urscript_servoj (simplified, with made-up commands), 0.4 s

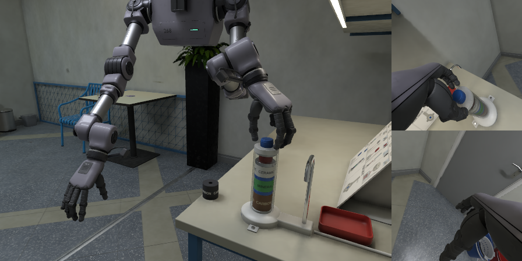R joints 39 -6 19 164 22 -165, 619 -83 786, 0 0 -100, 100 0 0, 96, tips 15 -12 123, 26 105 124, 5 106 125, -16 106 122, -40 102 103. L joints 22 8 89 -22 -88 51, 554 411 1034, 0 0 -100, -55 -84 0, 54, tips 15 -12 124, 24 -81 125, 5 -81 125, -11 -40 66, -27 -38 59. Torso joints 601. Base. Camera 1162 443 1226, -91 -32 -28, -33 94 0
right: servoj([0.6875, -0.1012, 0.3270, 2.8669, 0.3817, -2.8815])
right: rq_move(0)
right: set_thumb([0.015, -0.012, 0.123])
right: set_index([0.026, 0.105, 0.124])
right: set_middle([0.005, 0.106, 0.125])
right: set_ring([-0.016, 0.106, 0.122])
right: set_little([-0.040, 0.102, 0.103])
left: servoj([0.3842, 0.1440, 1.5456, -0.3847, -1.5446, 0.8944])
left: rq_move(111)
left: set_thumb([0.015, -0.012, 0.124])
left: set_index([0.024, -0.081, 0.125])
left: set_middle([0.005, -0.081, 0.125])
left: set_ring([-0.011, -0.040, 0.066])
left: set_little([-0.027, -0.038, 0.059])
set_torso([0.601])
set_base([0.000, 0.000, 0.0000])

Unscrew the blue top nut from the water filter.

right: servoj([0.6797, -0.0996, 0.3417, 2.8736, 0.3883, -2.8900])
left: servoj([0.2716, 0.3336, 1.7191, 0.1255, -1.3755, 0.3502])
left: rq_move(98)
left: set_thumb([0.015, -0.009, 0.124])
left: set_index([0.024, -0.084, 0.125])
left: set_middle([0.005, -0.084, 0.125])
left: set_little([-0.027, -0.038, 0.060])
